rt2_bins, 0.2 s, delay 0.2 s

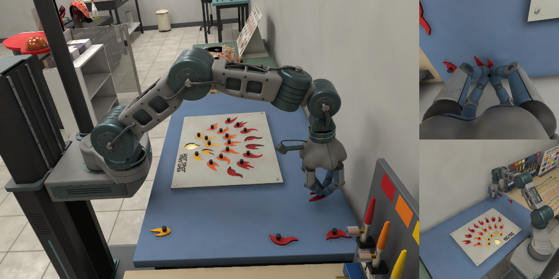R 691 -180 60, 10 1 -99, 78 62 8, 6, tips 0 -12 158, 13 0 157, 0 13 158, -13 0 158. Base. Camera 459 -831 642, -7 84 -53, 100 2 -9

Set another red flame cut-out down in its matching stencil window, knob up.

0 108 162 128 125 133 205 255 128 129 127 126 128 126 128 126 126 130 128 126 128 128 128
